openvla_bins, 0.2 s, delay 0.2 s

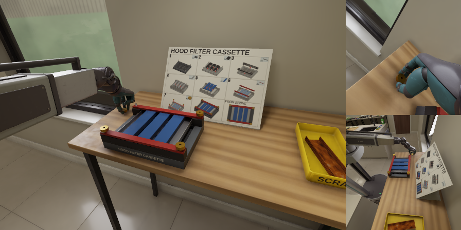R -228 -26 886, 7 86 51, 27 -51 82, 20, tips 15 29 121, 24 64 123, 6 63 122, -8 30 74, -17 31 65. Base. Camera 425, -6 -86 -50

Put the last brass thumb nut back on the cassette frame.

127 107 116 123 68 93 13 127 126 129 128 129 128 128 128 128 128 127 126 128 128 127 128 128 128
